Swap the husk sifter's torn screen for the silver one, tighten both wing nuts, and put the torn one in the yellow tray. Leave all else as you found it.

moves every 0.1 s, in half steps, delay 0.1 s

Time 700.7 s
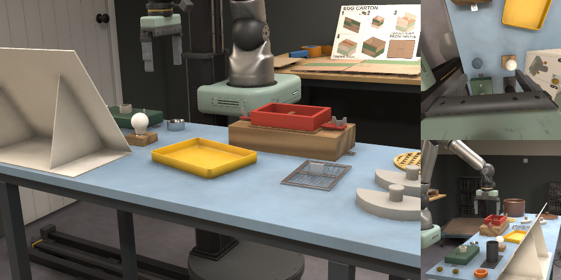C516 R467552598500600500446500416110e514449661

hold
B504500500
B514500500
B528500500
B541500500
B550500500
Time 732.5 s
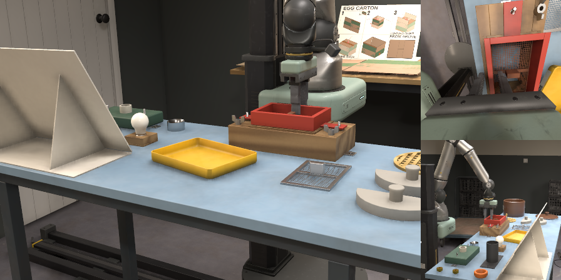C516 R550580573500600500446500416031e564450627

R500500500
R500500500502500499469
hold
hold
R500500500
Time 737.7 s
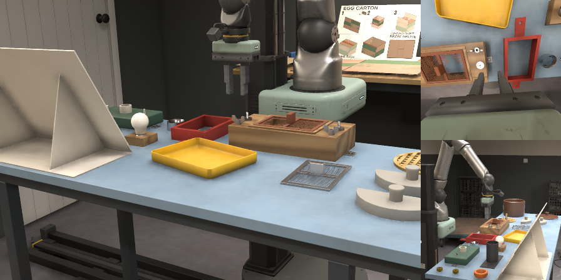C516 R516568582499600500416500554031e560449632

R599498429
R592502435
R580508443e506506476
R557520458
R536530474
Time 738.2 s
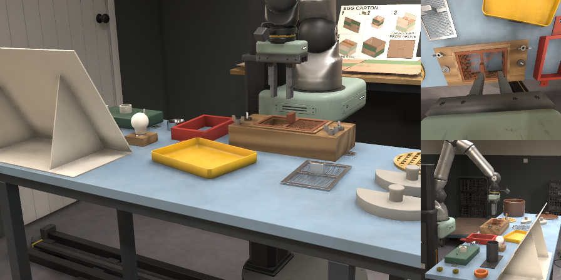C516 R540569565499600500416499554031e566449628

R517520487
R505506496
hold
hold
R500524500
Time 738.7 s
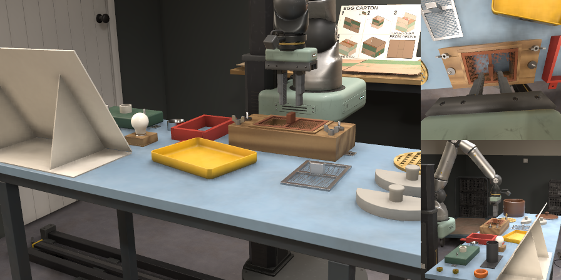C516 R543572562500600500416500554031e565450624

R501546502
R500544500
R500530500
R500518500
hold
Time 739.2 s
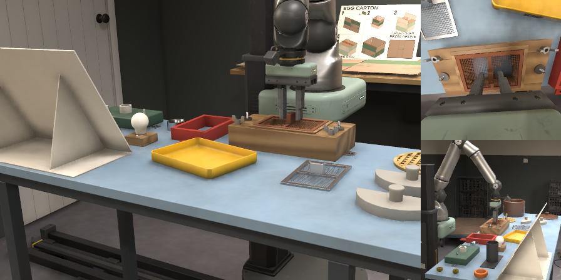C516 R543581563500600500416500554031e563453618

hold
R500500500500500500470
hold
hold
hold
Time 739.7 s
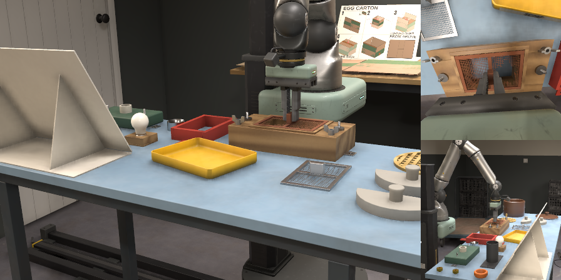C516 R543582563500600500416500554011e563453617

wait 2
R500478500
R496454499
R472444487500504500500
R441448475502508499500
R417466462502510499500
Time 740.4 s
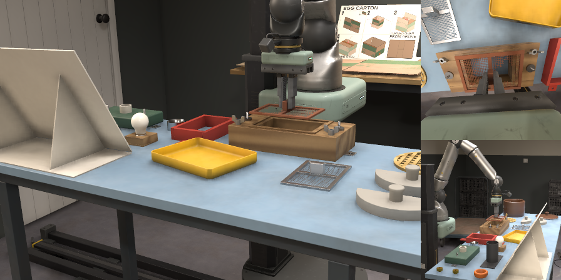C516 R539572561500600500417500556011e564451622

R404486458500512500500
R399500455498512501500
R397502458498510501500e447534458
R399508457500510500500e443540458
R399516457500510500500
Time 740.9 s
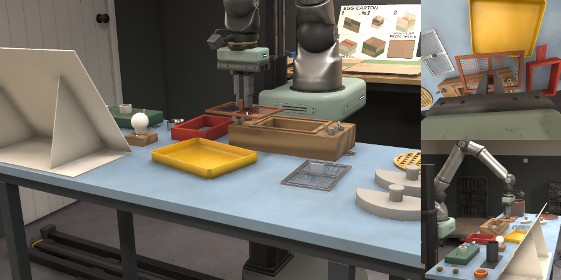C516 R513570549501600500423500564011e553458613

R406528459499510502500
R420538466499510502500
R446550475498510501500
R469554486498510501500
R486542495
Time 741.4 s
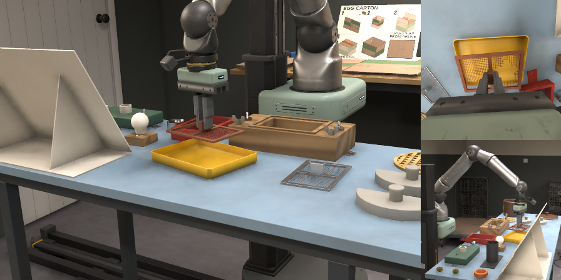C516 R492580540501600500430500571011e540471600

R498526499
R501512502
R502504499
hold
hold
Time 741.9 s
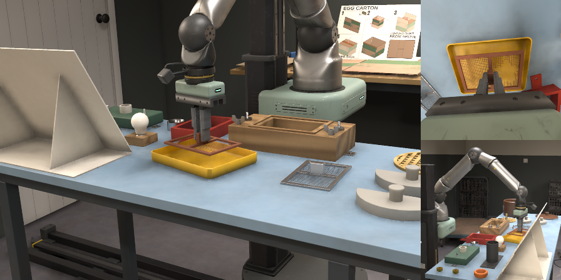C516 R491585540500600500431500572011e538474597

R500510500
R499524498
R499538498
R500544500
R501534502
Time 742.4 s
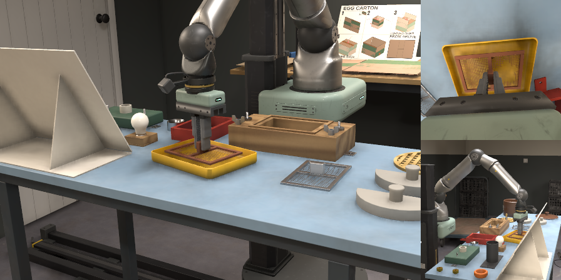C516 R491590539500600500431500572011e536477596

R500516500
hold
hold
R500504500500500500519
hold
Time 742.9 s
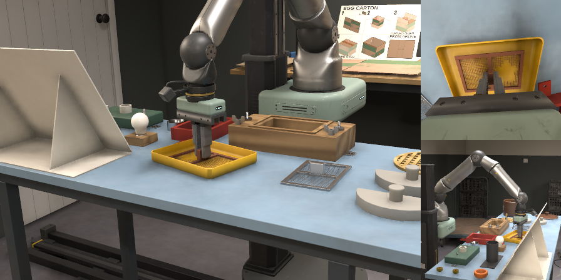C516 R491594539500600500431500572012e536479594

hold
hold
R500480500
R500448500
R512426492500486500500
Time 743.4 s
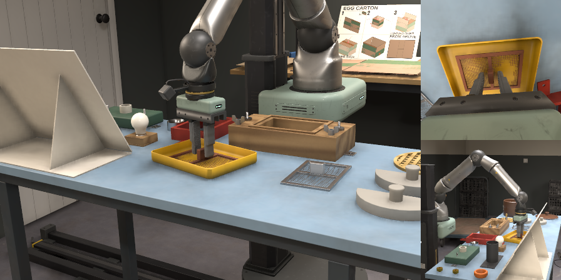C516 R491592539500600500431500572030e536478594

R538420481502456499500
R564434468502436499500
R582456459500432500500e524478512
R593478452500432500500
R598490450500430500500
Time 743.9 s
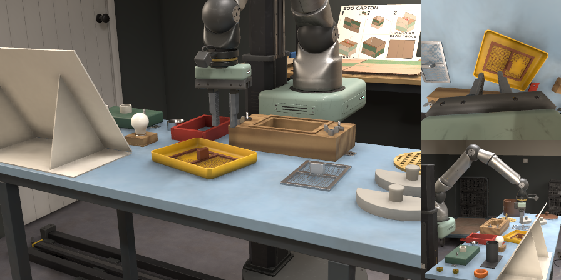C516 R506575532500600500405500532030e543470600

R600496450500430500500
R598500450500432500500
R598504448500432500500
R596508451500432500500
R587516455499430498500
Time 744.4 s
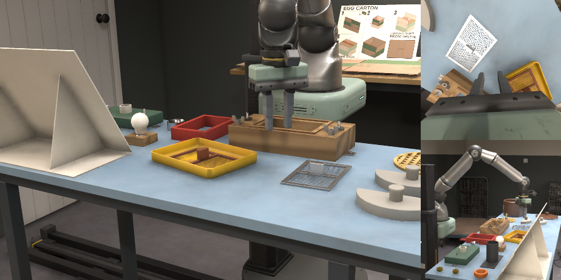C516 R533575518499600500406500467030e550470595

R574528461499430498500
R555538473500432500500e493528473
R535540484500432500500
R515530494500448500500
R503516497500476500500
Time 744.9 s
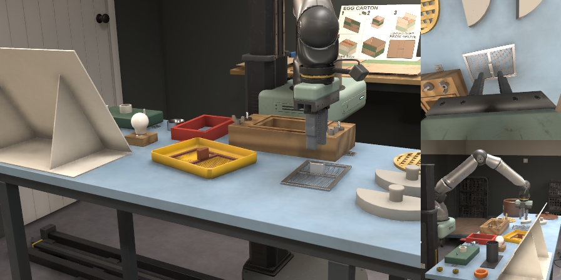C516 R549583510500600501445500416030e550477588

hold
R498500501
hold
R500516500
R498546501
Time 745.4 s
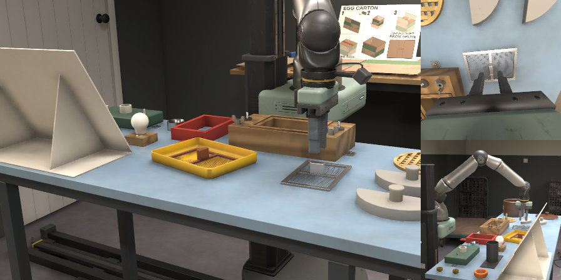C516 R549584510500600500450500413030e549478587

R500558500
R500544500
R500524500
R500510500
R500504500
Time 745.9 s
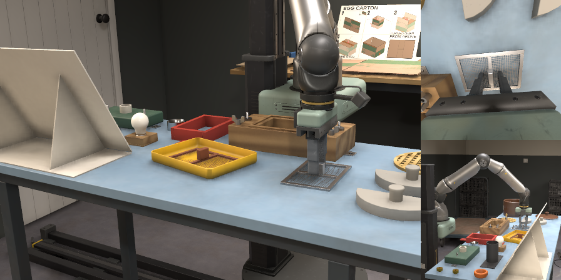C516 R549595510500600500450500413030e548483583

hold
R500500500500500500470
hold
hold
hold
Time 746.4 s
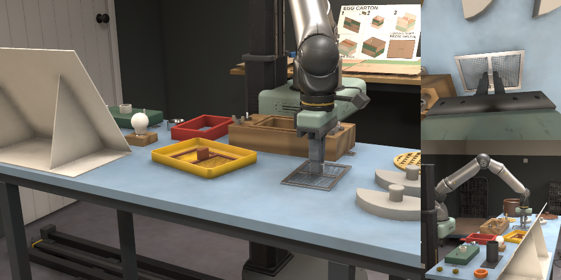C516 R549596510500600500450500413012e548483583

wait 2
R500472500
R500442500
R500414500
R499402504500506500500
R497408536500536500500
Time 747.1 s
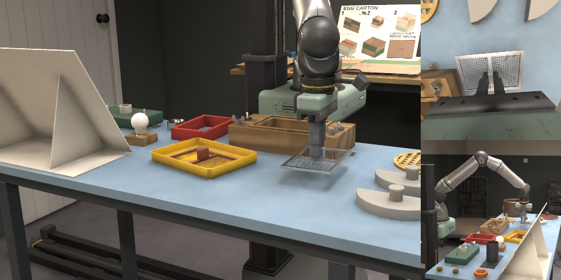C516 R549585510500600500450500413011e550478587

R492428571500568500500
R489456596500582500500
R489480611500584500500
R488494617502584499500
R488500617502584499500e522456575
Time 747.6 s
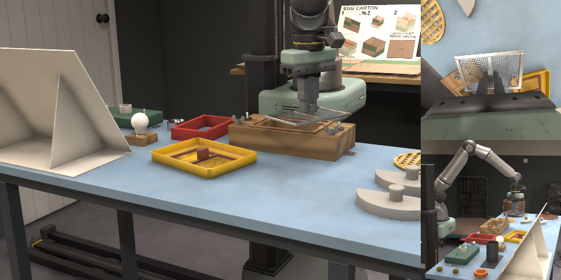C516 R547568530500600499410499456011e557460606

R487506613502584499500
R488512609500586500500
R494528585500584500500
R495542557502578499500
R497544528502548499500
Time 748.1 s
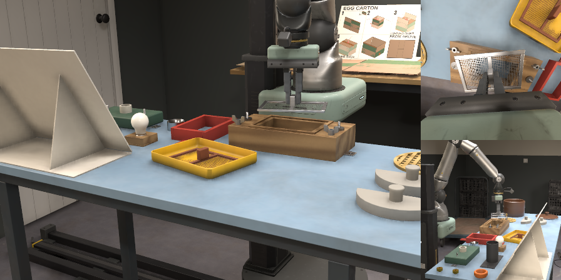C516 R544571559500600499406500535011e563451623

R500536508500516500500
R501520502
R500506500
R500500500
hold
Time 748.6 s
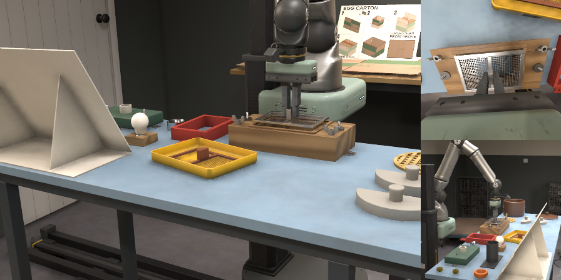C516 R544579563500600500416500554011e563453620

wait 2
R500502500
R500506500
R500510500
R500512500
R500512500
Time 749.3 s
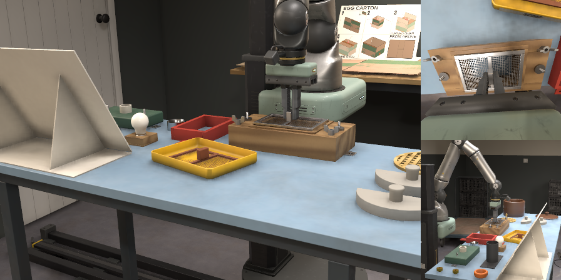C516 R544581563500600500416500554011e562453618

R500508500
R500504500500502500500
hold
hold
R500504500500500500519
hold
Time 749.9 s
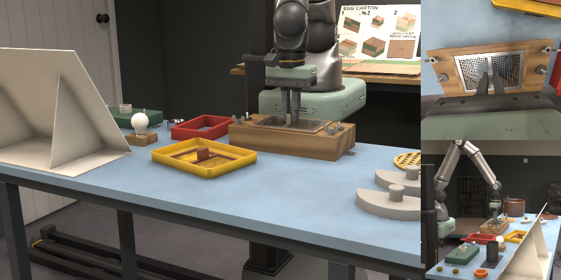C516 R544582563500600500416500554011e562454617

hold
hold
R500488500
R500468500
R486450510
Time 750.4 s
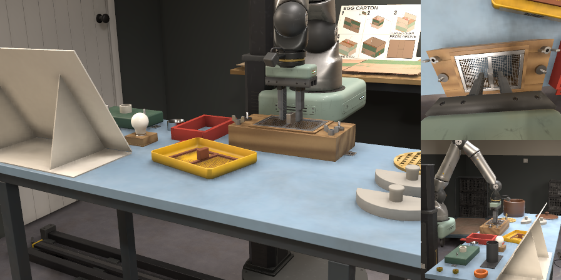C516 R543581563500600500416500554030e562453618

R458442530
R432452548
R418474558
R411492562
R408500566
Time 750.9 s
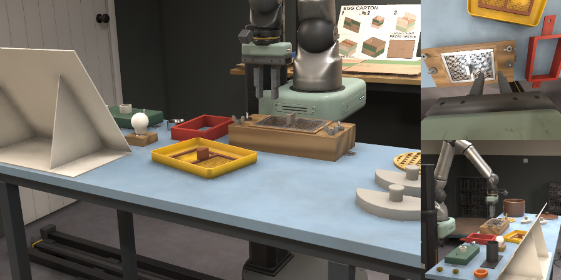C516 R528569573500600500416500554030e563449630

R408506566
R410514564e462506506
R424530554
R443548541500498500500
R465556524
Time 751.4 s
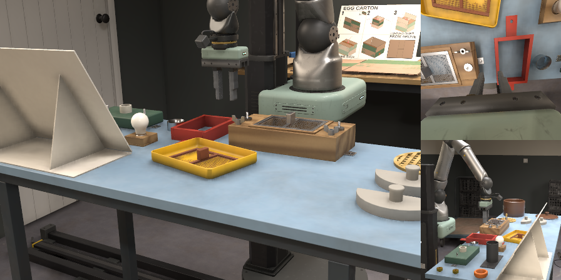C516 R505574590501600500416501554030e554450632

R484554511501500502500
R498538501
R501518498
hold
hold
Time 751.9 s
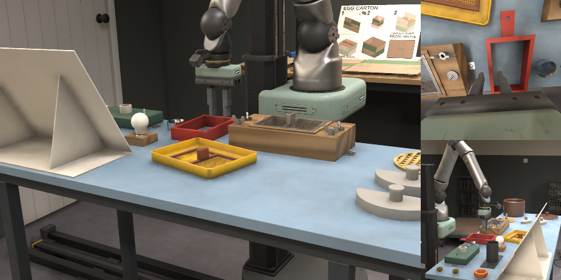C516 R502584592500600500416500554030e546454626

hold
R500528500
R500556500
R500554500
R501532502
R500516500
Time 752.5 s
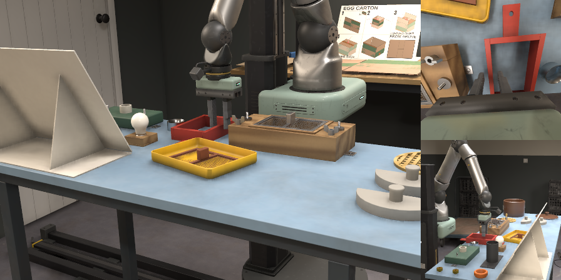C516 R502593592500600500416500554030e541458621

R500508500
hold
R500500500
R499500498500500500470
hold
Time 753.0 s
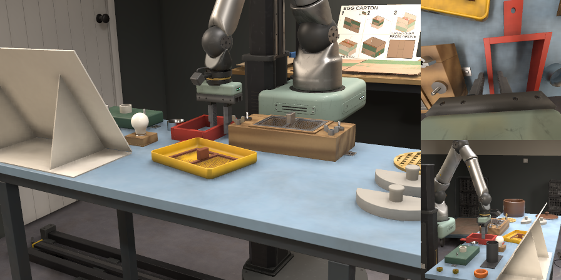C516 R502595592500600500416500554030e540459620

hold
hold
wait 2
R501470502
R501438502
R500410500
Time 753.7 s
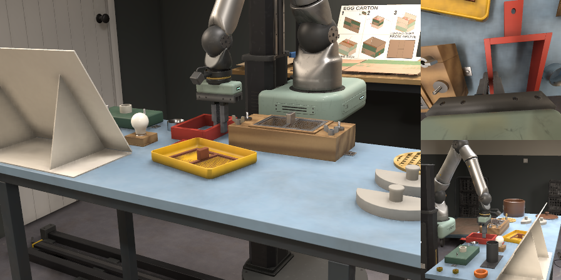C516 R502593592500600500416500554010e541458621

R505398496500494500500
R534406487500464500500
R563426474500434500500
R588456464502422499500
R603480459502418499500
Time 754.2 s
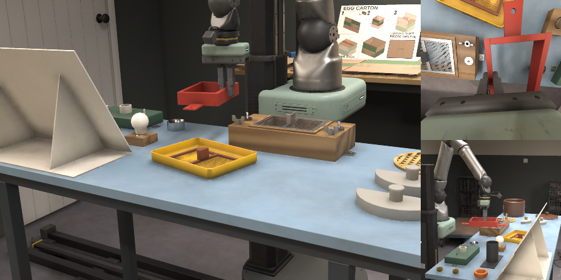C516 R509569589500600499405500530010e558449635

R606494456500418500500
R606498456500420500500
R604502457500420500500
R597508461500418500500
R575522471498418499500
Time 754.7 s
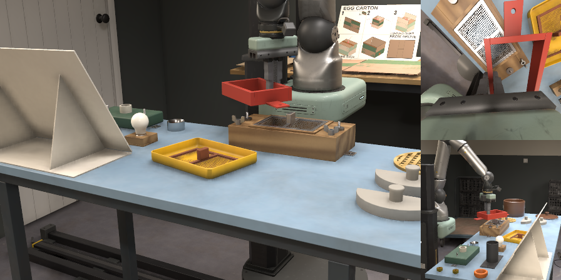C516 R538567578500600501411500454010e567447637

R551536480499426498500e484506473
R526536489500456500500
R507528496498486501500
hold
R498504501
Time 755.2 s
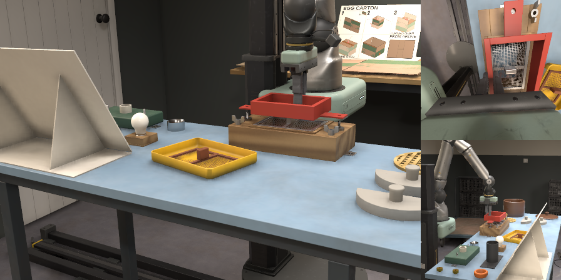C516 R550575573500600500446500416010e565448631

R498500501500500500500
hold
R500498500
hold
hold
R500502500
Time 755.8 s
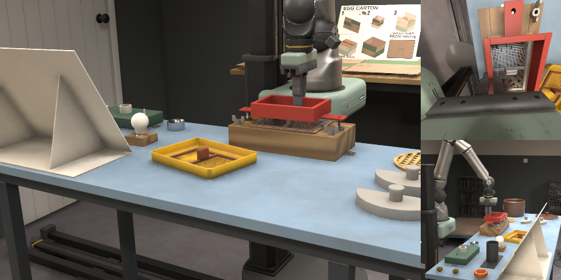C516 R550575573500600500447500415010e564449631

R500510500
R500518500
R500522500
R500522500
R500512500
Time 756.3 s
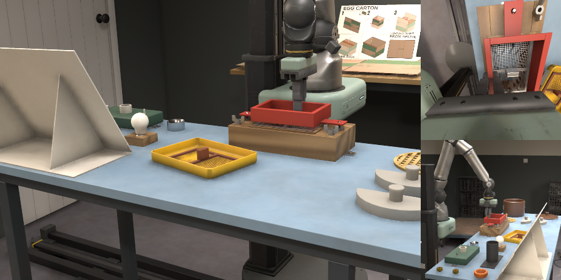C516 R550579573500600500446500416010e563450628

hold
R500500500500502500500
hold
hold
R500502500500500500519
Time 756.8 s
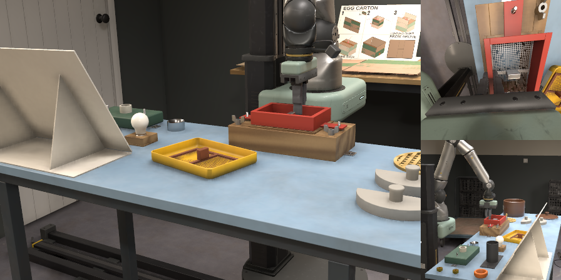C516 R550580573500600500446500416010e562450627

hold
hold
hold
R500496500
R500472500
R494448500
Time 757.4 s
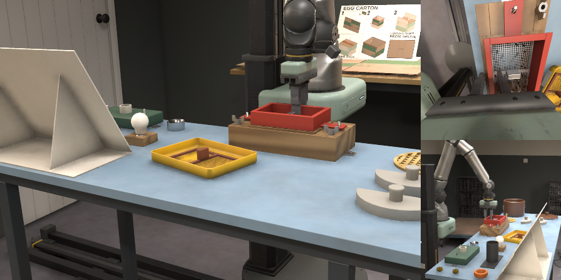C516 R550580573500600500446500416029e562450627

R459442495
R421450491500502500500
R393470488
R385490488500502500500
R389506489
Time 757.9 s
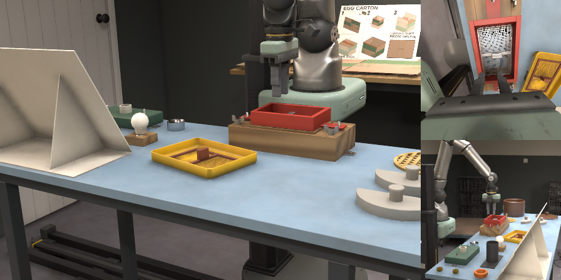C516 R535568571500600500445500416029e562448633

R404512491500502500500
R433524491501504502500
R459532495
R482522496
hold
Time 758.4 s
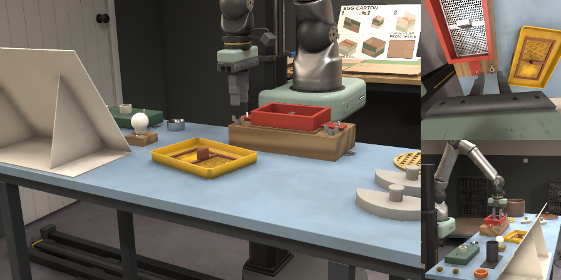C516 R513572569500600500443500418029e550453625

R500500500
hold
R500504500
R502524499
R502546501
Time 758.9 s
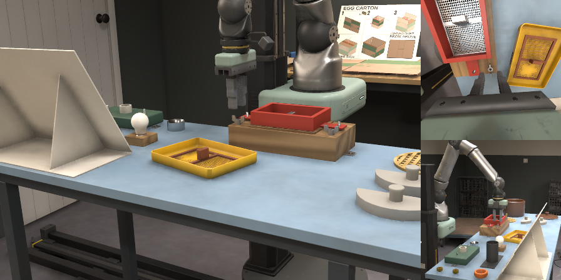C516 R512574569500600500443500418029e549454624

R502546501
R502532499
R502518499e484506496
R500508500e490504501
hold
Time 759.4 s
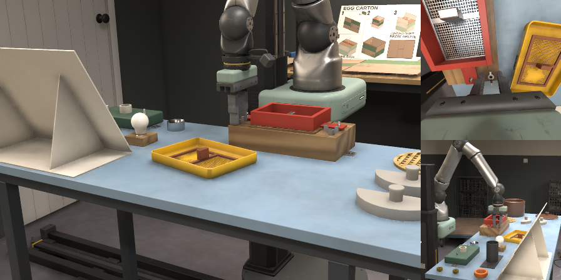C516 R513583569500600500443500418029e545457620

hold
hold
R500500500499500498472
hold
hold
hold
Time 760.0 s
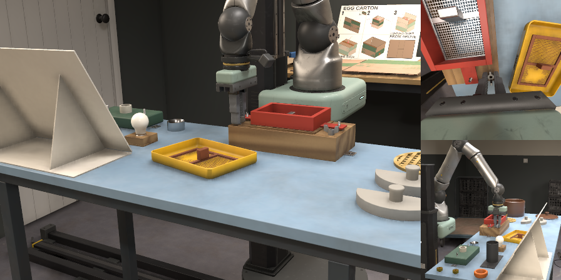C516 R512583569501600500443500418013e544457620

hold
hold
R500486500
R503470503
R515462525501498502500
R527464546500496500500
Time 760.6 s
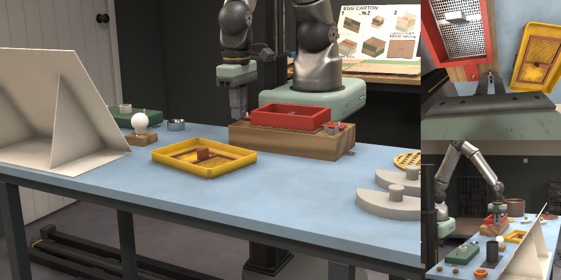C516 R513579570500600500443500418013e546456622

R527484546500496500500
R520508534500496500500
R511514518
hold
hold
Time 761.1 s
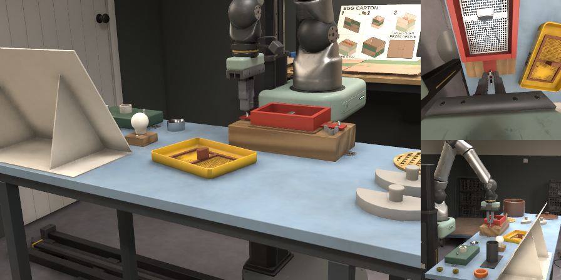C516 R519577579500600500446500416013e552452629

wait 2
R500502500
R500508500
R500512500
R500514500
R500512500500506500500
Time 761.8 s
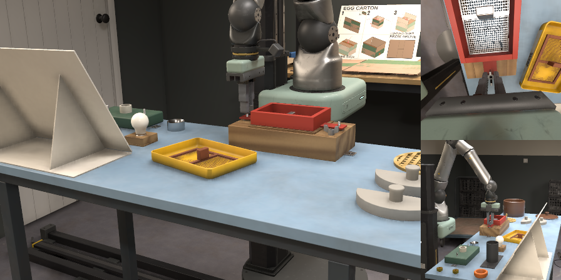C516 R519579579500600500446500416013e551452628

R500508500500544500500
R500504500500584500500
R500504500500600500500
R500504500500604500500
R498504501500604500500
